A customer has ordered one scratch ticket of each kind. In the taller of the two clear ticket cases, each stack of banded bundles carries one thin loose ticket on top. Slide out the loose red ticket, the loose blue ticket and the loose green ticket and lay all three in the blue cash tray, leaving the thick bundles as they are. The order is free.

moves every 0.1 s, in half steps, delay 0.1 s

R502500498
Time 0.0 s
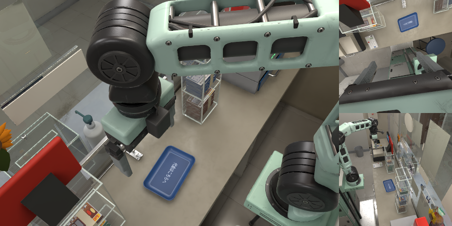C554 R481611313500600500560500580110e566554309

hold
Re500494500
R500500498e500486500
Re500478500
Re500472500
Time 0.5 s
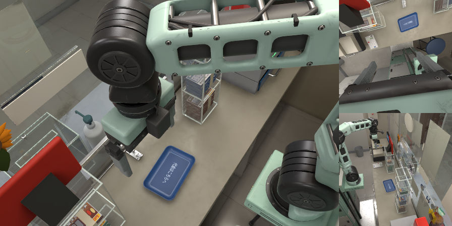C554 R481611313500600500560500580110e566553309

Re500466500
Re498460500
Re496458500
Re496456502
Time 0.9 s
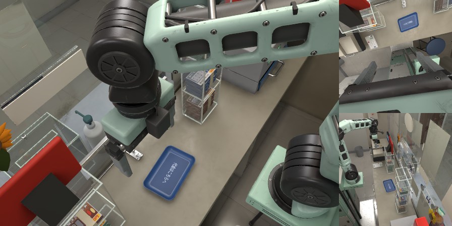C554 R481611313500600500560500580110e566544309

Re494456503
Re494454503
Re492454503
Re492456503
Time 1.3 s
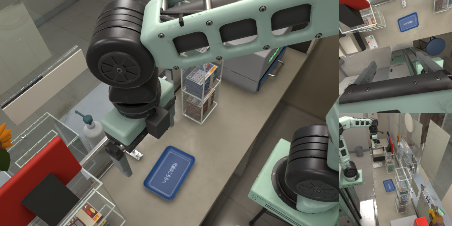C554 R481611313500600500560500580110e565538310

Re492460503
Re492466503
Re492472503
R500496500e494478503
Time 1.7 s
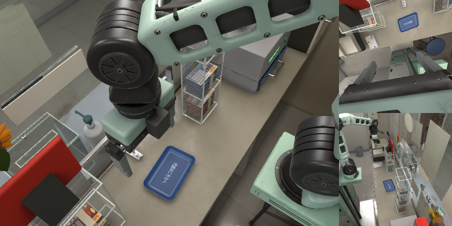C554 R481612313500600500560500580110e563528311

Re496484500
hold
R502498498
hold
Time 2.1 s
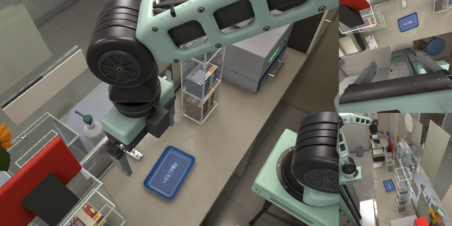C554 R481611313500600500560500580110e562526311

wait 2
R501538526511510505460
R500576552521522510460
R500600568524528511460
R498600569518528512460
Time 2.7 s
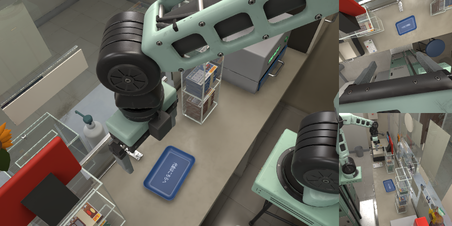C554 R481621320497600509567496574092e559527312

R498598571512528513460
R498598571508528513460
R501594574506526513460
R503592576502526514460
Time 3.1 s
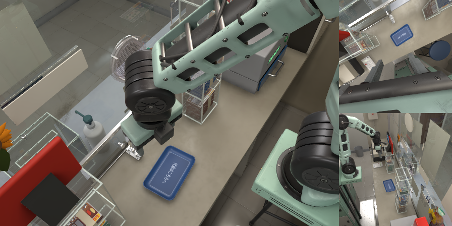C554 R480641334492598517580496560058e549528318

R506584580498524516460
R510580579494524517470
R514572581492522519500
R518568582492522519500
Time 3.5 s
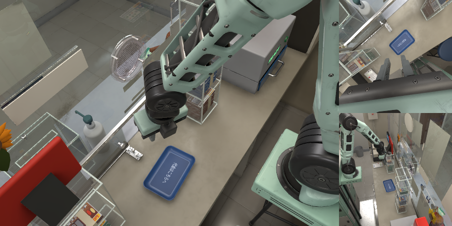C554 R482657349484597517588506546018e538531328

R526558581490520521500
R532550579490518521500
R537542576491516523500
R541534574491514525500
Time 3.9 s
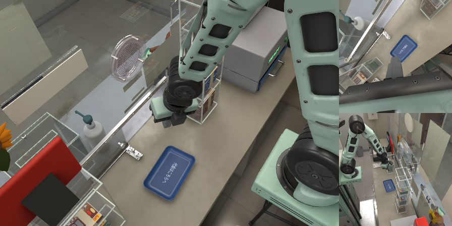C554 R487669366473595513592522533000e535536344

R549526569491514527500
R554518566491514529500e578526597
R560508561491514529500e595526587
R563500557492514531500e612526573
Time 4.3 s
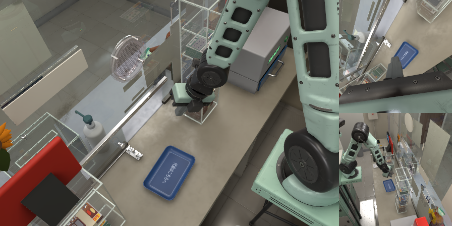C554 R495674378459590511589538524000e545540359

R567492552494514533500
R568484548494514535500
R570476544496516535500
R570468542496516535500
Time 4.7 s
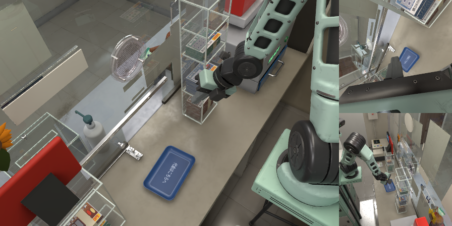C554 R507673389441580511581558514000e568545371

R567462540498518534500
R563456539498520534500
R557452537500522534500
R553448538500522534500
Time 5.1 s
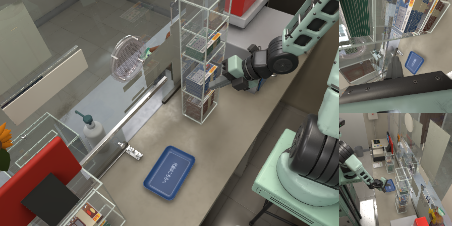C554 R522665398424562520564577502000e593549368

R545446539500524532500
R537444542500528532500
R527444541502530530500
R519446542501530528500
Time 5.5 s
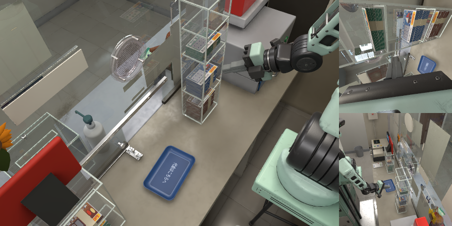C554 R531654407417544534545589493000e601549363

R507450541501530526500
R499456540501530522500
R488466534502528518500
R479478529502524514500
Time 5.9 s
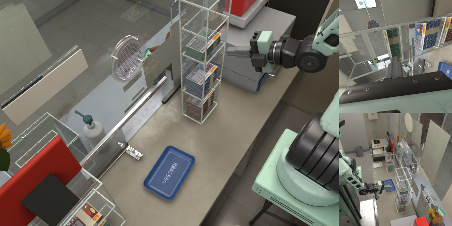C554 R533646414419532549529595486000e601548362

R466490532501516510500
R452496538500508504500
R444500539
R446502537
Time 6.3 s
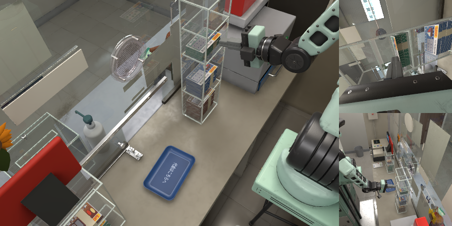C554 R525644423423526558520597484000e596550368

R452504534
R459504529
R474502515
hold
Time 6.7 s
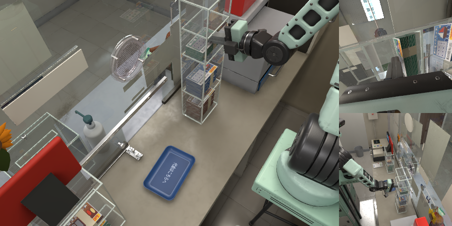C554 R517644429423526558521597484000e593553373

hold
hold
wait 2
R501496494
hold
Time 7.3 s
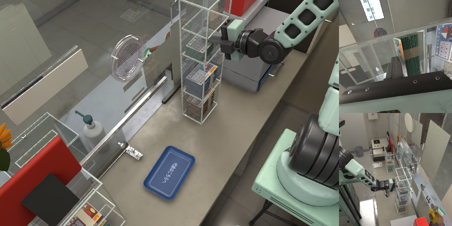C554 R515645430423526558521597484000e592553374

hold
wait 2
R500502498
R500504498
R500506496
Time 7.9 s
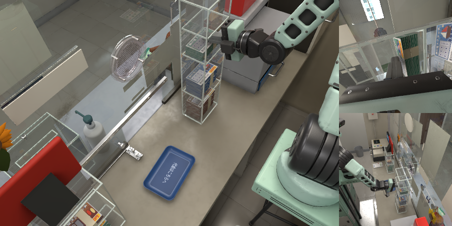C554 R516645430423526558521597484000e592553374

R500506496
R500506496
R500498496
hold
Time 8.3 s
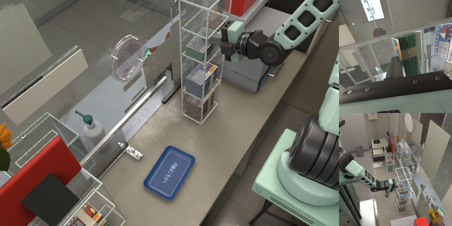C554 R515646429423526558520597484000e592554375

hold
R500498498
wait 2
R502500496
R503500494
R511500489
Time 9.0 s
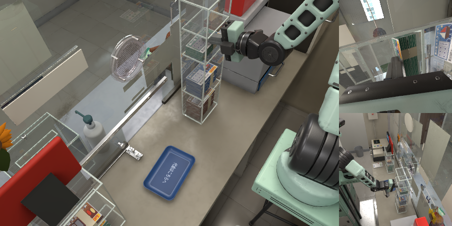C554 R516646429423526558520597484000e593554375

R518500484
R522500481
R522500481
R514500486
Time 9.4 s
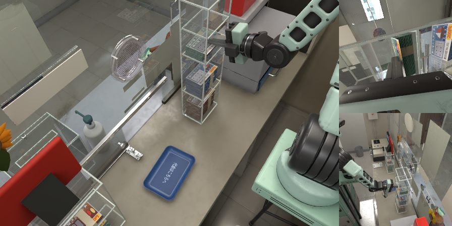C554 R519646427423526558520597484000e595553373

hold
hold
hold
R507490493
R516480486502500500500
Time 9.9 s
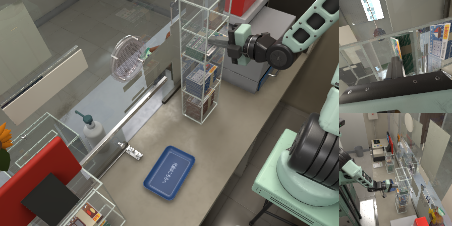C554 R520645426423526558520597484000e595552372

R533476472507502507500
R542484463512504515516
R540502467515504522500
R526516479517502524500
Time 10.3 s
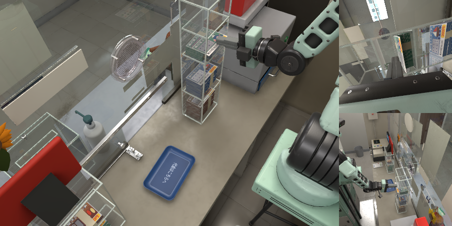C554 R528643420423516561512599490006e602555370

R509524491517500522500
R500524498514500516500
R485514508509500509500
R476506515
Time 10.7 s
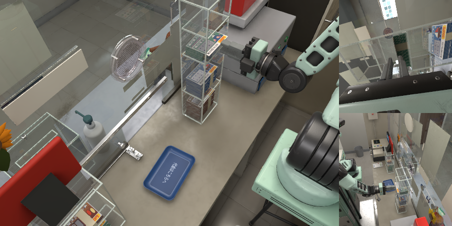C554 R528647420422501562501600499016e610570380

R472500515
R479498513
R489496505
hold
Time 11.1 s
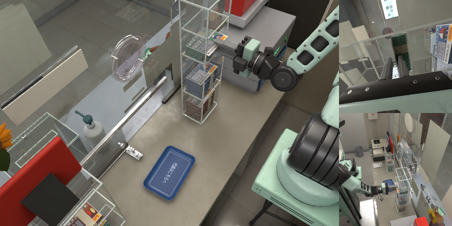C554 R524647423422500562500600500016e607570382

hold
R500500496500500500484
hold
hold
hold
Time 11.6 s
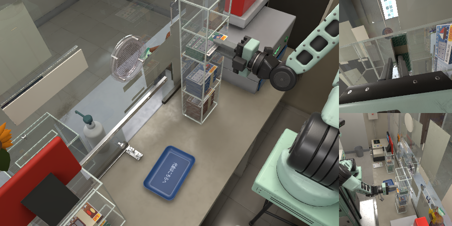C554 R524648423422501562500600500014e607571382

hold
hold
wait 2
R522494479
R546492462
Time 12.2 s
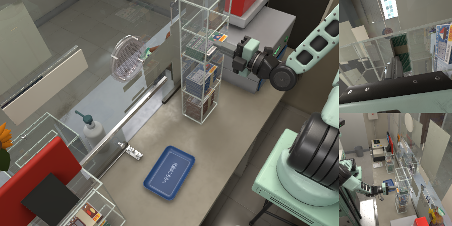C554 R524648423422501562500600500000e608570381

R563492452
R561500454
R548522460
R532546466
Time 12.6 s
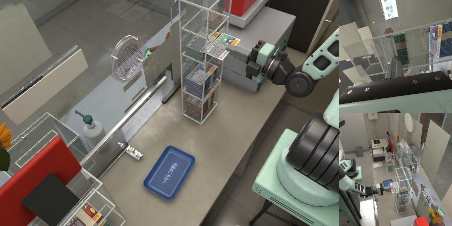C554 R536647415422501562501600500000e616569375

R509570459502496500500
R491584445502494496500
R474594435499494494500
R466594434497494490500e513620543
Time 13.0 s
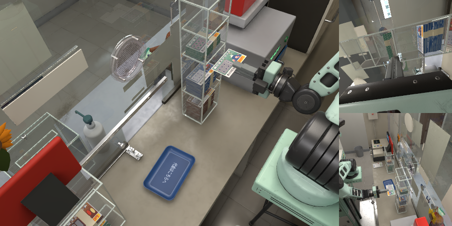C554 R537662406421501561502600500000e622588383

R458592435495494489500e501616542
R456588435494494487500
R450588436492494485500
R444588436490494483500
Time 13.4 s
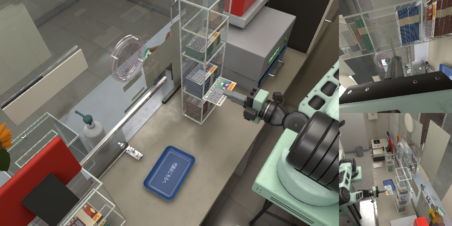C554 R529680393419509558509600497000e620612391

R440584439488494481500
R436582437485494480500
R432578438485494478500
R430576440483496478500
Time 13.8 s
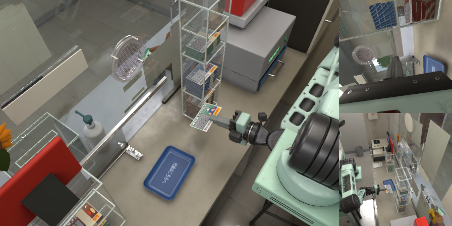C554 R517697382419524553522597489000e609631398

R426576440483496476500
R427572442483496474500
R424572441481498472500
R424570441481498472500
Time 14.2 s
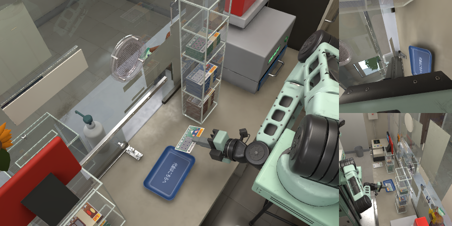C554 R502712371423543547538590480000e590647402

R422568441480500470500
R427562444480500470500
R453540461
R482516484495500493500
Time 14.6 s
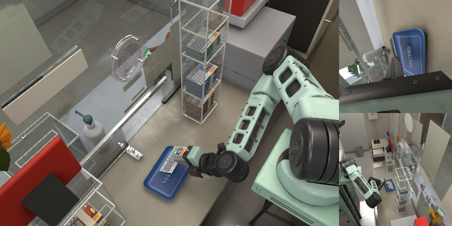C554 R489724361432561541553579469000e573657402

hold
hold
hold
hold
